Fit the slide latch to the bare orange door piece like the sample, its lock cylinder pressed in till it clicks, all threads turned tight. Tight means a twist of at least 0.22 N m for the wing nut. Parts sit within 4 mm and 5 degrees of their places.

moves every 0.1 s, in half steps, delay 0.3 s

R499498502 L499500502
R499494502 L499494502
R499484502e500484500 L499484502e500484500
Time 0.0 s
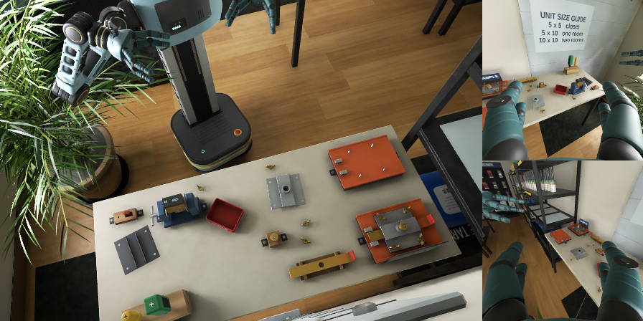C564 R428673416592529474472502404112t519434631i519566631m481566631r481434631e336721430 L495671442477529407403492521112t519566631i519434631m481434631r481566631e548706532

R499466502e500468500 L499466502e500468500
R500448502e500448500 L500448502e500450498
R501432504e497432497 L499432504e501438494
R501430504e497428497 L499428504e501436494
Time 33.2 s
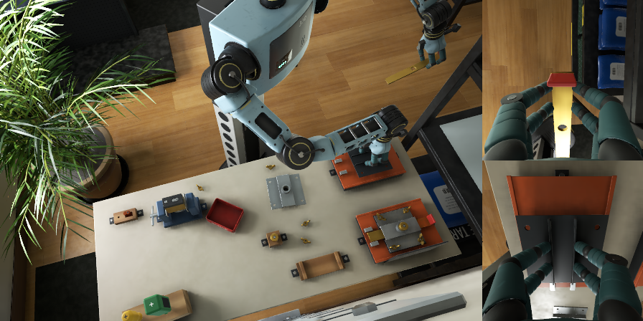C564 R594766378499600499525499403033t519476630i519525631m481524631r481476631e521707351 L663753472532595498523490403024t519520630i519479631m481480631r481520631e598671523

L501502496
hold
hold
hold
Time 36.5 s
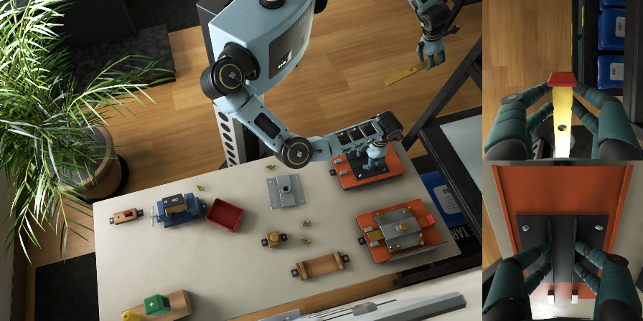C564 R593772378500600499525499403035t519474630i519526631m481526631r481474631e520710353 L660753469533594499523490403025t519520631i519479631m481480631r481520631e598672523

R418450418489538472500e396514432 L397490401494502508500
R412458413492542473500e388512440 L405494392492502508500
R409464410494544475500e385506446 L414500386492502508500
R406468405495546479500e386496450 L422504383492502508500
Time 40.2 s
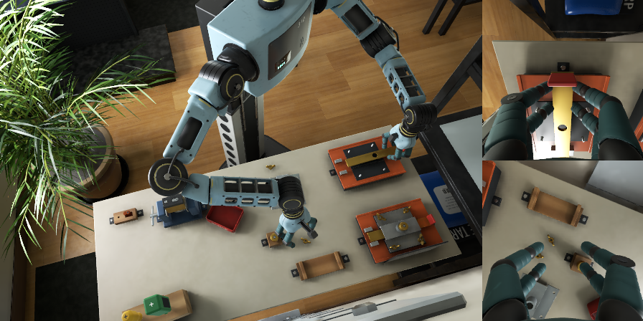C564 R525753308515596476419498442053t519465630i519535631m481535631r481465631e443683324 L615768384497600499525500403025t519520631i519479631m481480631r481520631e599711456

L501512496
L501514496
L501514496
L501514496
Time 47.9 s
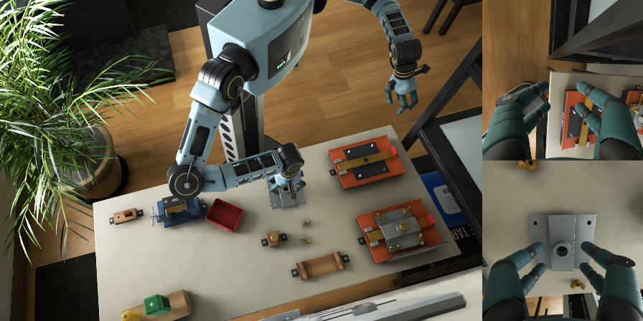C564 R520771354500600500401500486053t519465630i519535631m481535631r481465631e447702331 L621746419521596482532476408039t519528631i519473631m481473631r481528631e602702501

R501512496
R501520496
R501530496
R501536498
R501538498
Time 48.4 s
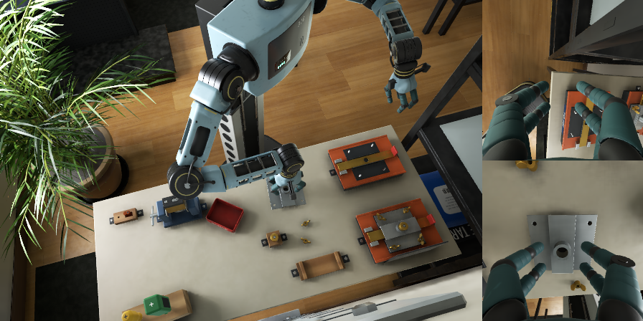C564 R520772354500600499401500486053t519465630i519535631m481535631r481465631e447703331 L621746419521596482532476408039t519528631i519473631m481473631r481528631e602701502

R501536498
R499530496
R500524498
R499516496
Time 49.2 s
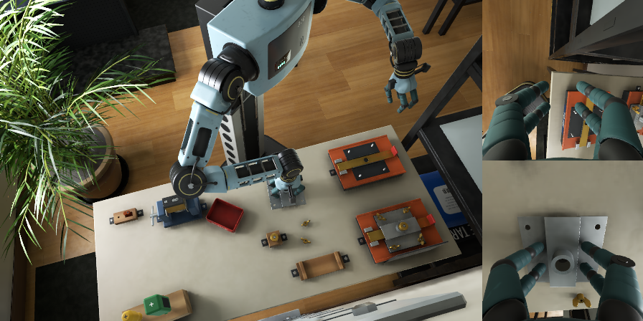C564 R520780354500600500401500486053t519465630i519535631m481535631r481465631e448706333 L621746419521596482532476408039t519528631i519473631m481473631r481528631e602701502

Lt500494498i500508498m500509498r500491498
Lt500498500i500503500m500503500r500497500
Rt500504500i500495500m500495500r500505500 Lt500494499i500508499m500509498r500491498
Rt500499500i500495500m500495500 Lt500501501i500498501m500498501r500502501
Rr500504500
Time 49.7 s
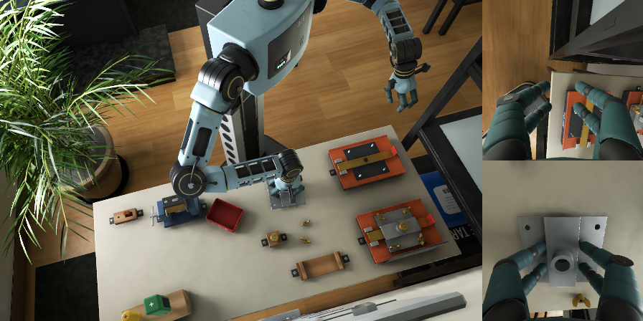C564 R520780354500600500401500486046t519469630i519532631m481533631r481468631e448706333 L621746419521596482532476408032t519524630i519477630m481477630r481523630e602701502

Ri500501500m500495500r500499500
Rm500495500
Ri500501500
Rt500501500i500497500m500498500r500503500 Lm500499500
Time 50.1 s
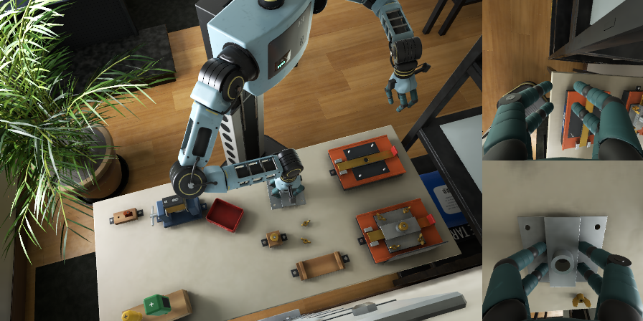C564 R520780354500600500401500486045t519469631i519530631m481530631r481470631e448706333 L621746419521596482532476408031t519524631i519477631m481477631r481523631e602701502

Rt500505500i500490499m500491499r500510499
Rt500510499i500484497m500485497r500516497
R501494498500502500500t500510498i500483496m500483496r500518496
R506472499500504498500 L500502498
R524448505498514492500
R553426515496530482500r500516496 L500502500
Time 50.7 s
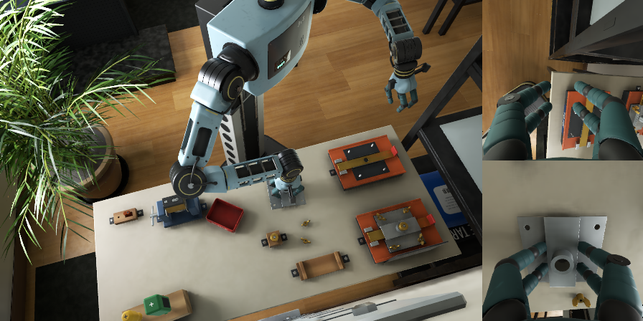C564 R520780354500600500401500486041t519471631i519528631m481528631r481471631e448706333 L621746419521596482532476408033t519525631i519476631m481476631r481524631e602701502

R586418527496550474500
R613422537496564466500
R633432543500576465500e584590552
R642446545507580468500e605594564
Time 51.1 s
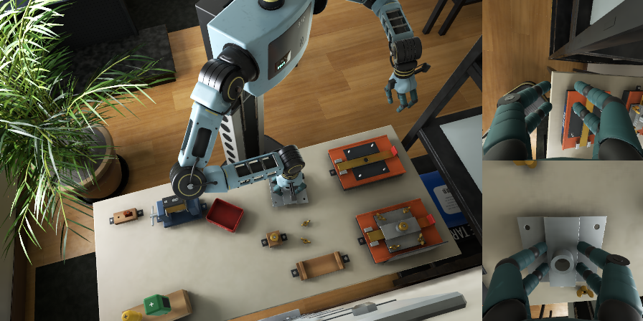C564 R521775354502600499401502490040t519471630i519528631m481528631r481471631e449705332 L621746419521596483532476408033t519525631i519476631m481476631r481524631e602701502

R646456546514584472500e629576552
R650464547520584479500e648544529
R653472549524584486500e667514513
R655480548526584498500e685488509
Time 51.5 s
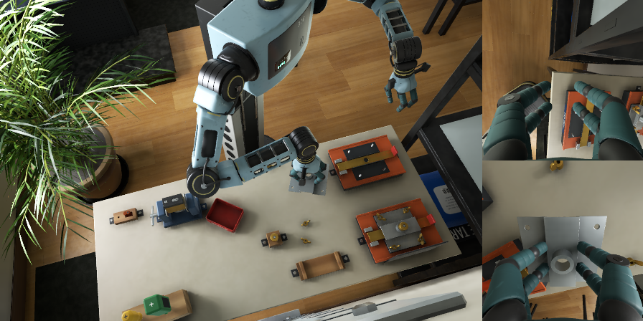C564 R542762361519598494406520528040t519471630i519528631m481528631r481471631e459716338 L621746420521596483532476408033t519525631i519476631m481476631r481524631e602701502

R654490547525584511500e697466516
R652500545524582523500e703446533
R639512540518576533500e692434550
R621528534514566534500e668438570
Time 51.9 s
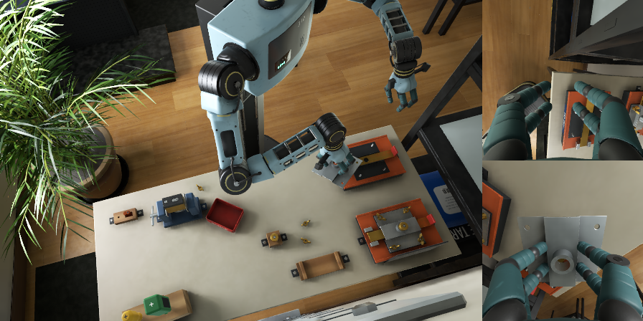C564 R565758369524597495430521568040t519471630i519528631m481528631r481471631e482721341 L621746420521596483532476408033t519525631i519476631m481476631r481524631e602701502

R588540525509550529500e624454574
R553544515e575474559
R522538505
R506526499500506502500
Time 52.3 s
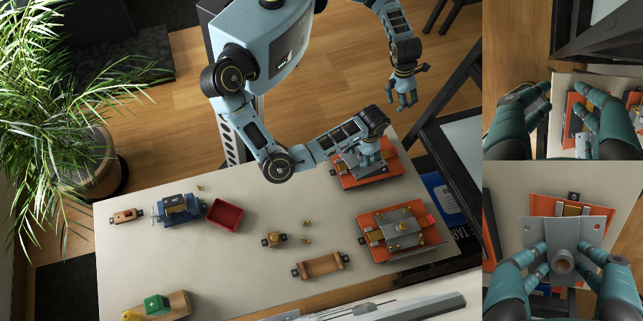C564 R587759376508600498463504593040t519471630i519528631m481528631r481471631e511713347 L621746420521596483532476408033t519525631i519476631m481476631r481524631e602701502

hold
hold
hold
hold
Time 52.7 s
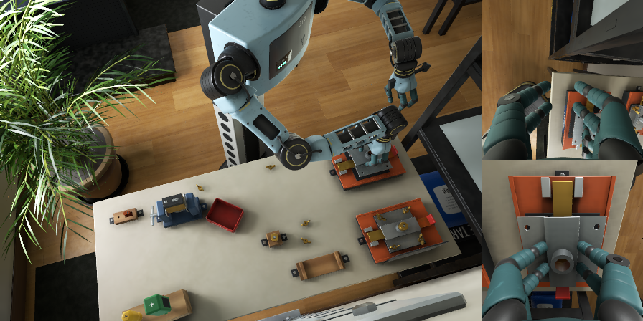C564 R593765378500600500475500597040t519471630i519528631m481528631r481471631e520710354 L621746420521596482532476408033t519525631i519476631m481476631r481524631e602701502

hold
R499502496
R499504496
R499508496
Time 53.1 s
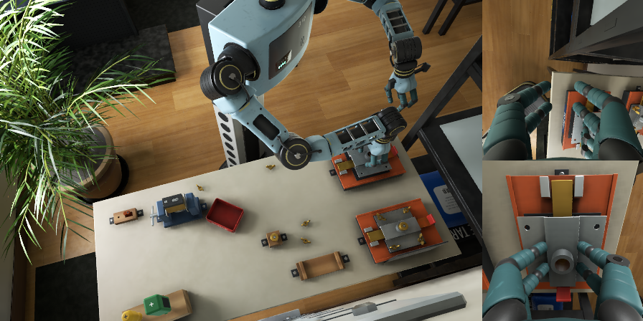C564 R594766378500600500476500597040t519471630i519528631m481528631r481471631e520710354 L621746420521596482532476408033t519525631i519476631m481476631r481524631e602701502

R501510498501500498500
R501512498
R501514498
R500514498
R500514498
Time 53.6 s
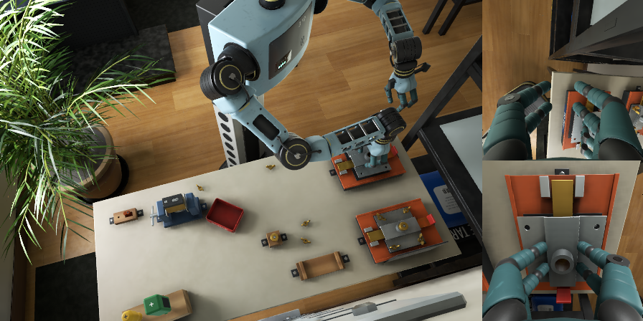C564 R593767378500600500476500597040t519471630i519528631m481528631r481471631e520710354 L621746420521596482532476408033t519525631i519476631m481476631r481524631e602701502

R500514498
R500514498
R500514498
R500514498
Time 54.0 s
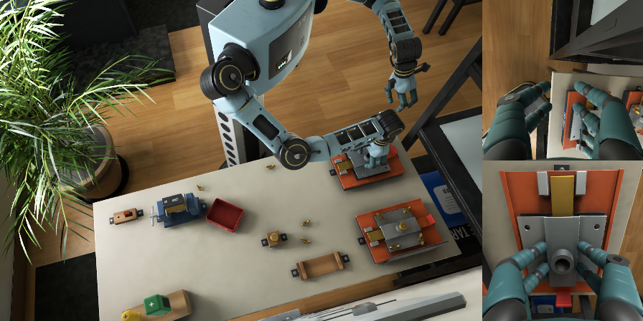C564 R594769378501600500476500597040t519471630i519528631m481528631r481471631e520711354 L621746420521596482532476408033t519525631i519476631m481476631r481524631e602701502

R500512498
hold
R499506496
hold
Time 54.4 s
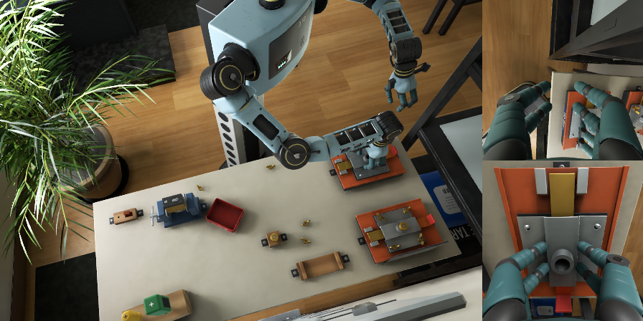C564 R594771378501600500476500597040t519471630i519528631m481528631r481471631e519711355 L621746420521596482532476408033t519525631i519476631m481476631r481524631e602701502

hold
R501500498
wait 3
R500500498
hold
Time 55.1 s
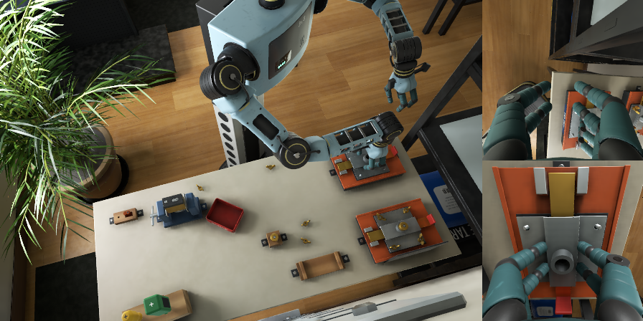C564 R594771378501600500476500597040t519471630i519528631m481528631r481471631e520711355 L621746420521596482532476408033t519525631i519476631m481476631r481524631e602701502

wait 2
R499502496t500506499i500489497m500488497r500512497 L501502496
R499500496t500502499i500497499m500497499r500503499 L503502497
R494484493t500499500i500501500m500501500r500499500
R486466485499500496500t500497500i500503500m500503500r500497500
R461448466495498489500t500495500i500505500m500505500r500495500
R432444444494498481500t500496500i500506500m500506500
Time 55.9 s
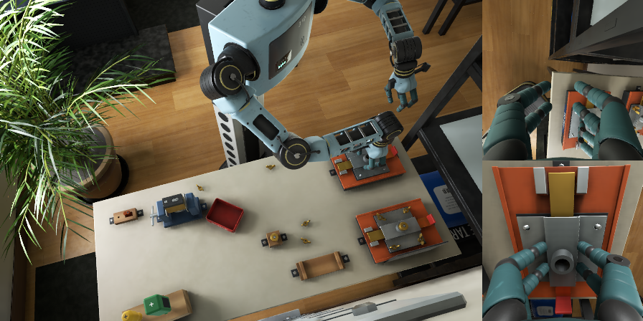C564 R594771378501600500476500597041t519471630i519528631m481528631r481471631e519711355 L621746420521596482532476408033t519525631i519476631m481476631r481524631e602701502

R407446427492496475500
R392454416491496471500t500499501
R385460412490496474500t500499501
R383468410489496478500
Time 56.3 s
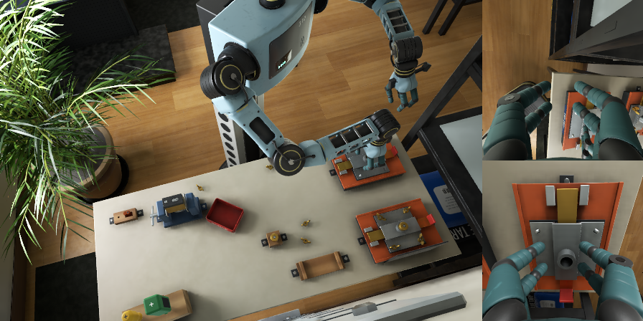C564 R589764375506600498475503597050t519466630i519532631m481533631r481467631e513712348 L622746420521596482532476408033t519525631i519476631m481476631r481524631e602701502

R383474410489496486500
R384480408490496492500
R384484406490498500500
R384488406491498504500
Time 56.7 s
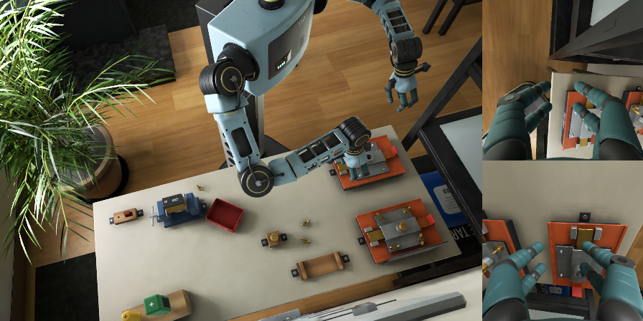C564 R573757362521598494474512596053t519465631i519535631m481535631r481466631e491712334 L621746420521596482532476408033t519525631i519476631m481476631r481524631e602701502

R384492406492498508500
R384494406493496512500
R383498404495496515500
R385502403500496516500
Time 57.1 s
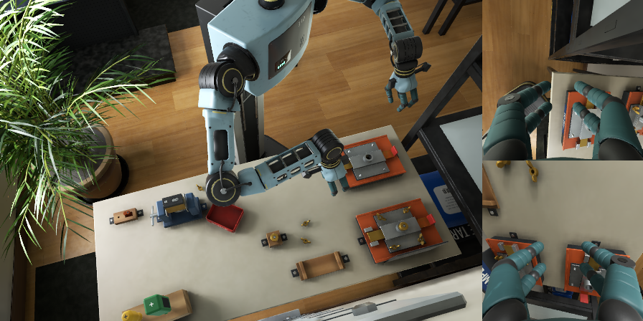C564 R558754350525596489473518595054t519465631i519535631m481535631r481466631e470705326 L621746420521596482532476408033t519525631i519476631m481476631r481524631e602701502

R385508403504496518500
R385512403509498521500
R386518405513496522500
R388526407518496523500
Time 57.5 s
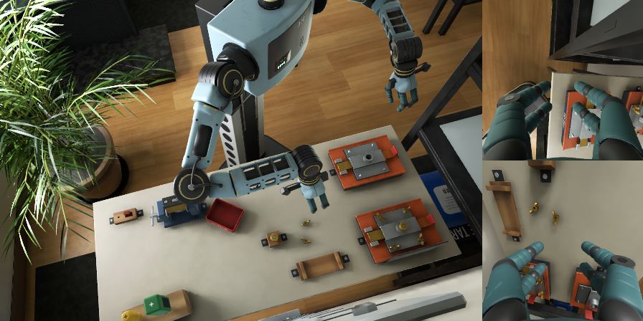C564 R539752335520597486471520594054t519465631i519535631m481535631r481466631e453692323 L621746420521596482532476408033t519525631i519476631m481476631r481524631e602701502

R398538415519496520500
R415548425517498519500
R440554446
R466550467506500509500
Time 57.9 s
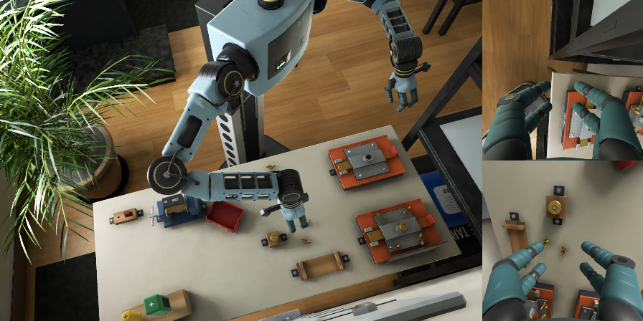C564 R519755320508599492467510594054t519465631i519535631m481535631r481465631e442679324 L621746420521596482532476408033t519525631i519476631m481476631r481524631e602701502

R486536485
R496522493
hold
hold
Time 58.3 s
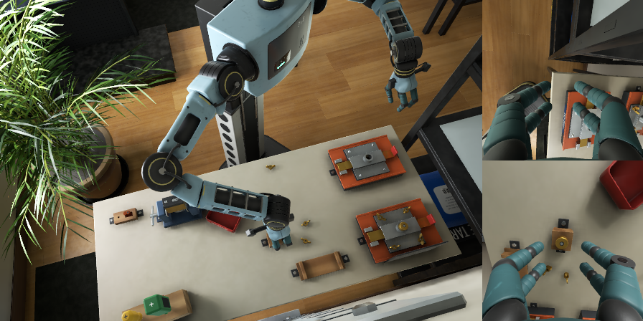C564 R508761311501600499465501594054t519465631i519535631m481535631r481465631e440677325 L621746420521596482532476408033t519525631i519476631m481476631r481524631e602701502

hold
hold
hold
R501508498t500506500i500494500m500494500r500506500
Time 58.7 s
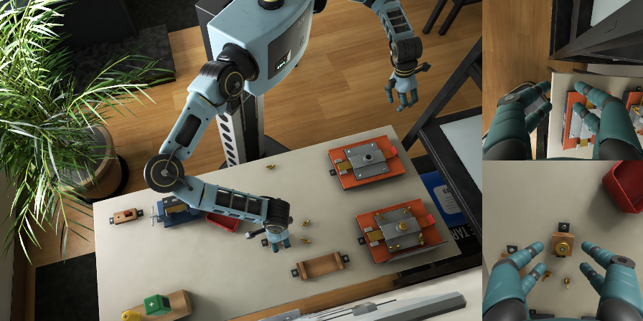C564 R507764310500600500465500594054t519465631i519535631m481535631r481465631e441678324 L621746420521596482532476408033t519525631i519476631m481476631r481524631e602701502

R501512498t500512500i500488500m500488500r500512500
R501516496t500512500i500488500m500488500r500512500
R501516496t500513500i500488500m500488500r500512500
R501518496t500506500i500489500m500489500r500510500
R501520496t500506500i500495500m500495500r500505500
R501522496i500495500m500495500r500505500
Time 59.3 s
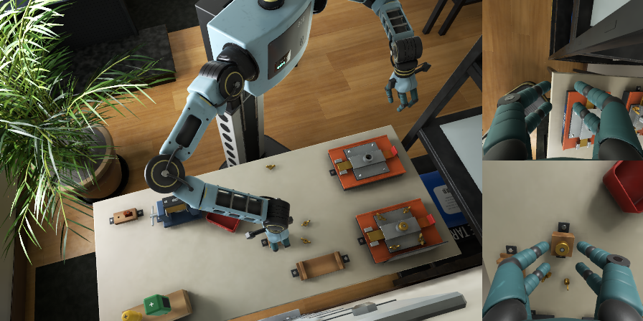C564 R507765310500600500465500594039t519473631i519528631m481528631r481472631e441679324 L621746420521596482532476408033t519525631i519476631m481476631r481524631e602701502

R501524496t500505499i500496499m500496499r500504499
R501522496t500501500i500499500m500499500r500501500
R499520496i500499500m500499500r500501500
R499520496
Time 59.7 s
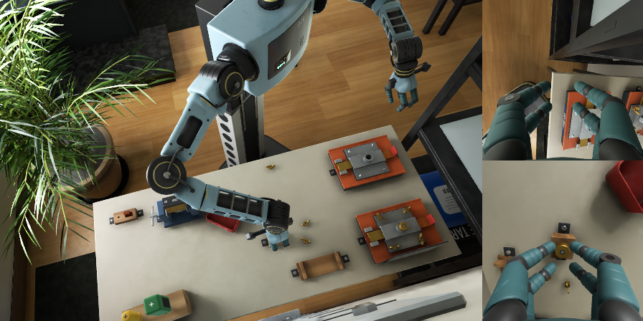C564 R508767310500600500465500594018t519483631i519518631m481518631r481482631e441680324 L621746420521596482532476408033t519525631i519476631m481476631r481524631e602701502

R499518496
R501516498
R501514498
R501512496
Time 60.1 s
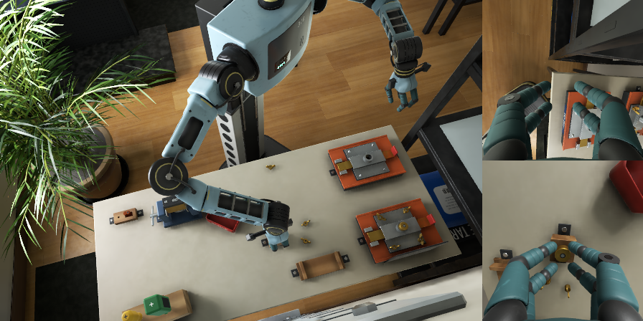C564 R507770310500600500465500594015t519484631i519516631m481516631r481484631e442682324 L621746420521596482532476408033t519525631i519476631m481476631r481524631e602701502

R501512496
hold
hold
hold
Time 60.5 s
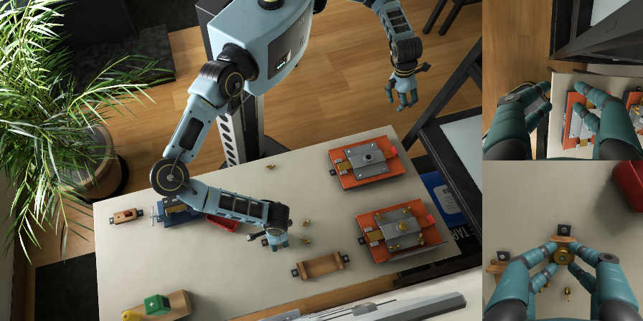C564 R508772310500600500465500594015t519484631i519515631m481516631r481485631e442683324 L621746420521596482532476408033t519525631i519476631m481476631r481524631e602701502

Rt500505500i500495500m500495500r500504500
hold
Rt500506500r500504500
Rt500506500i500495500m500495500r500504500
Rt500505500i500495500m500495500r500504500
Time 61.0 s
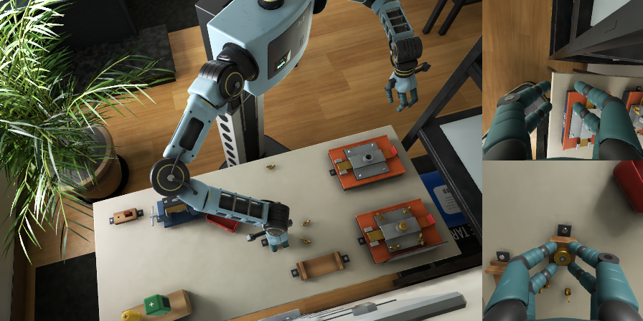C564 R508772310500600500465500594014t519485631i519515631m481515631r481485631e443683325 L621746420521596482532476408033t519525631i519476631m481476631r481524631e602701502

Rt500506500i500495500m500495500r500504500
Ri500495500m500495500r500504500
Rr500504500
Rt500507497i500491496m500491496r500508497
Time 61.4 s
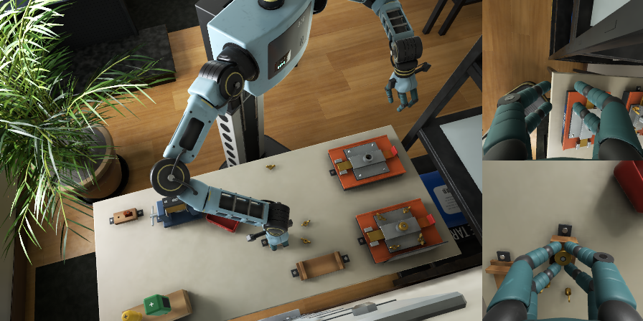C564 R508772310500600500465500594003t519491631i519510631m481510631r481490631e443683324 L621746420521596482532476408033t519525631i519476631m481476631r481524631e602701502

Rt500517491i500476487m500477487r500523488
Rt500525484i500465475m500466475r500534476
Rt500526483i500464472m500465473r500535473
R499500496
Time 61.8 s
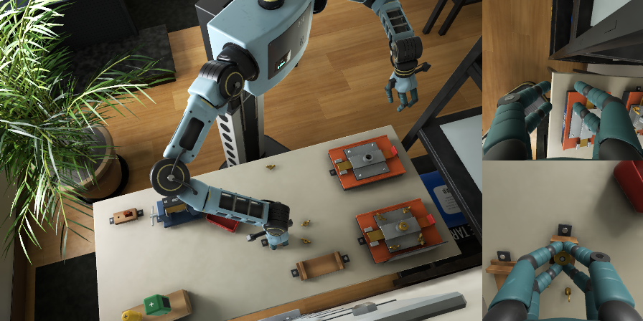C564 R508772310500600500465500594000t519494632i519507632m481506632r481493631e443683324 L621746420521596482532476408033t519525631i519476631m481476631r481524631e602701502

R499492496 L498502492
R499478496r500534474
R501462496
R501452498
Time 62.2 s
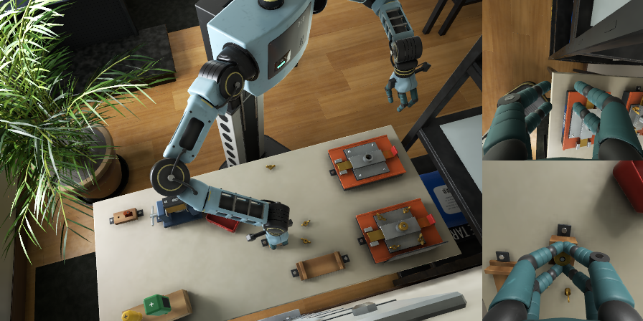C564 R508772310500600500465500594000t519496631i519505631m481504631r481495631e443683324 L621746420521596482532476408033t519525631i519476631m481476631r481524631e602701502

R501450496
R507450503500500498500
R516450509497500497500
R537450526494498491500
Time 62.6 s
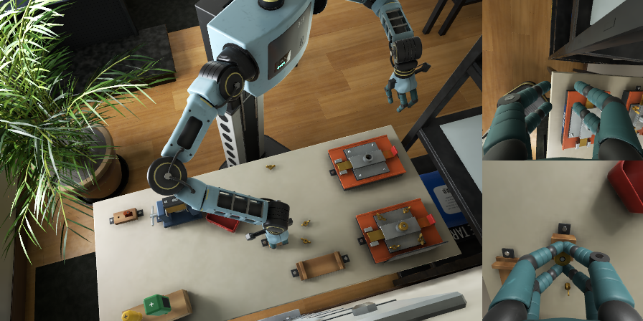C564 R507767310500600500465500594000t519496630i519505631m481504631r481495631e441680324 L621746420521596482532476408033t519525631i519476631m481476631r481524631e602701502

R562452545489498488500
R583454565486498483500
R598456576483498481500
R605460581483498479500
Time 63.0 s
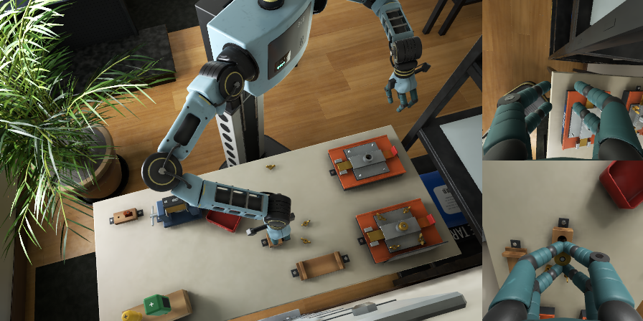C564 R510759312502600498465502594000t519496630i519505631m481504631r481495631e440676325 L621746420521596483532476408033t519525631i519476631m481476631r481524631e602701502

R608464584485498481500
R610470584490498482500e578580490
R610474585494496483500
R612478585499496486500
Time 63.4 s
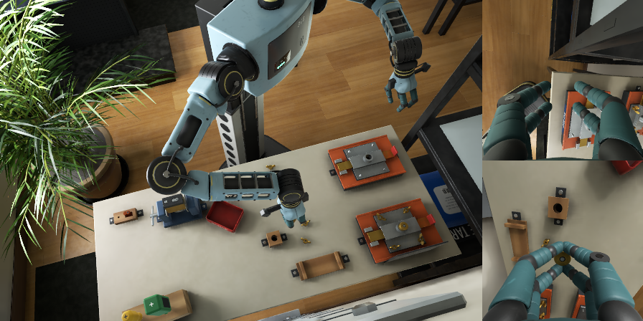C564 R523752323510599490465513593000t519496630i519505631m481504631r481495631e443681323 L621746420521596483532476408033t519525631i519476631m481476631r481524631e602701502

R612482587503496487500
R612486587506496490500
R612488587508496492500
R612492587509496496500
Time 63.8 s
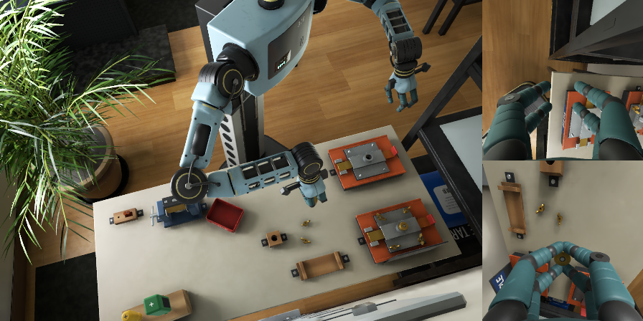C564 R540747336519597485465521591000t519496630i519505631m481504631r481495631e456693322 L621746420521596483532476408033t519525631i519476631m481476631r481524631e602701502

R614496587508496500500
R614500587508496508500
R614506587509496514500
R614512587509496521500
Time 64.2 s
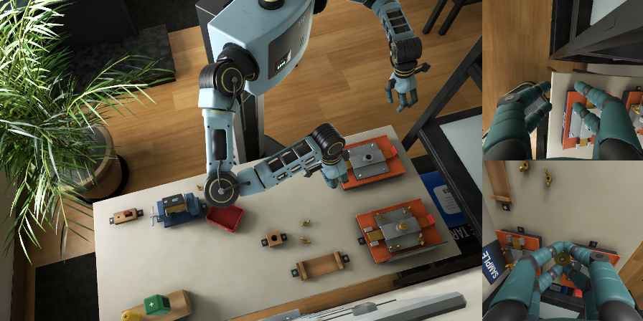C564 R558745350524597489464519591000t519496630i519505631m481504631r481495631e475704325 L621746420521596483532476408033t519525631i519476631m481476631r481524631e602701502

R614518587510496526500
R607528582511496528500
R597540574510498526500
R572548555507498521500
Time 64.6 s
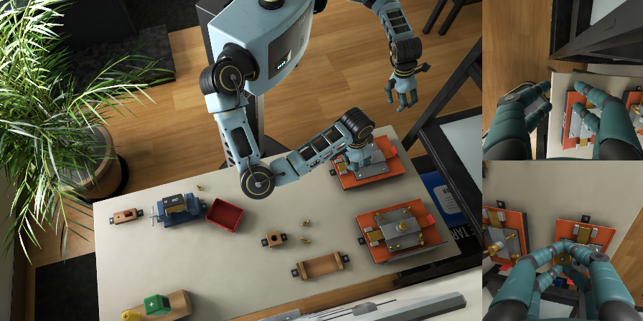C564 R576745364517598494462512591000t519496630i519505631m481504631r481495631e498709333 L621746420521596483532476408033t519525631i519476631m481476631r481524631e602701502

R545550533
R522542513
R506528501
hold
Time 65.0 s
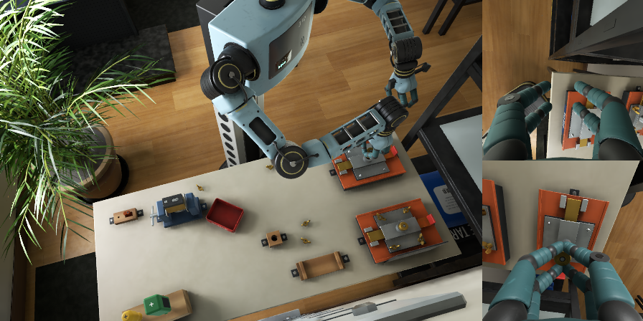C564 R591750376502600499459502591000t519496630i519505631m481504631r481495631e519706347 L621746420521596483532476408033t519525631i519476631m481476631r481524631e602701502

hold
hold
hold
hold
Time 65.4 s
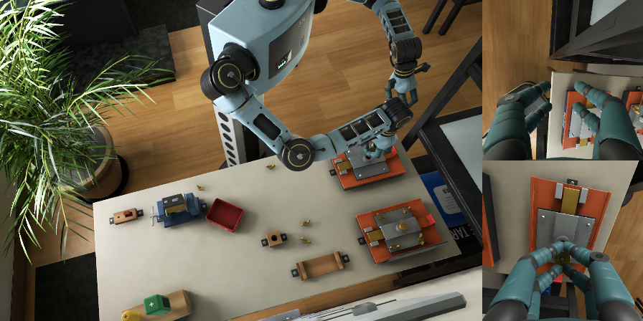C564 R594755378500600500459500591000t519496630i519505631m481504631r481495631e521706350 L621746420521596482532476408033t519525631i519476631m481476631r481524631e602701502

hold
R499506496
R499508496
R499510496
R501512496
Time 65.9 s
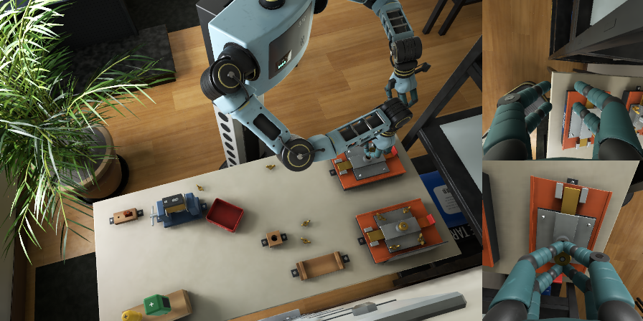C564 R594755378500600500459500591000t519496630i519505631m481504631r481495631e521706350 L621746420521596482532476408033t519525631i519476631m481476631r481524631e602701502

R501514496
R501516498
R500516498
R500516498
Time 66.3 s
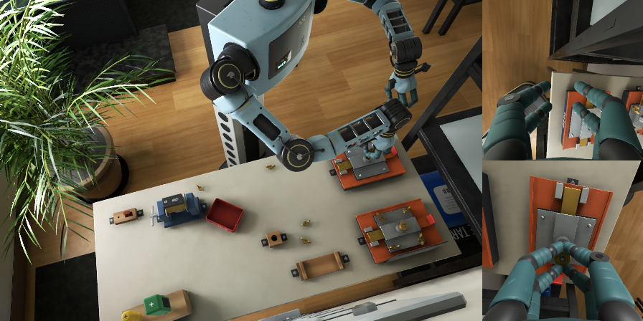C564 R593756378500600500459500591000t519496630i519505631m481504631r481495631e521706350 L621746420521596482532476408033t519525631i519476631m481476631r481524631e602701502

R500516498
R499516496
R499516496
R499516496
